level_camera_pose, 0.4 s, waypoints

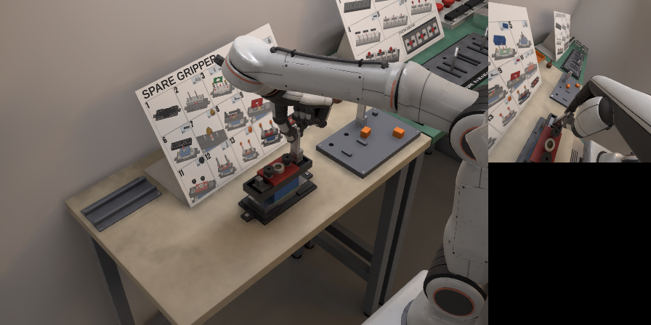R 85 777 957, 2 100 3, 77 -4 63, 0, tips 22 55 176, 23 79 178, 9 64 89, -14 61 79, -31 59 72. Base. Camera 942, -3 67 74, 100 4 0
R521694489502600503577496563000t500500500i500500500m500500500r500500500l500500500 B500500500

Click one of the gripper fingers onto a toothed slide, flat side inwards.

R521696489t505529488i505470487l501499500
